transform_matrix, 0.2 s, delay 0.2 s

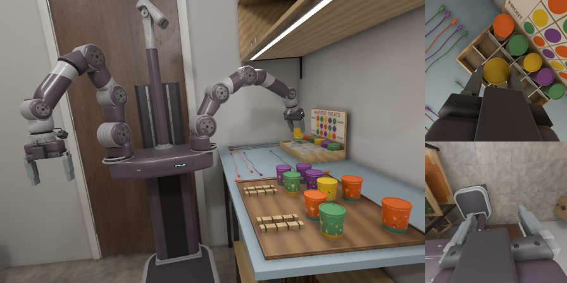R 273 -340 130, 0 0 -100, 0 -100 0, 94. L -96 741 131, -21 35 -92, 86 51 0, 54. Base. Camera 1031 80 347, -97 15 -20, 17 98 -8
right matrix: 1.000 0.000 0.000 0.273 0.000 -1.000 0.000 -0.340 0.000 0.000 -1.000 0.130; gripper: 0.094
left matrix: -0.462 0.862 -0.207 -0.096 0.790 0.506 0.346 0.741 0.403 -0.003 -0.915 0.131; gripper: 0.054
base: 0.000 0.000 0.000

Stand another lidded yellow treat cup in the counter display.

right matrix: 1.000 0.000 0.000 0.273 0.000 -1.000 -0.001 -0.340 0.000 0.001 -1.000 0.130
left matrix: -0.485 0.846 -0.223 -0.156 0.771 0.533 0.347 0.769 0.412 -0.003 -0.911 0.124; gripper: 0.052
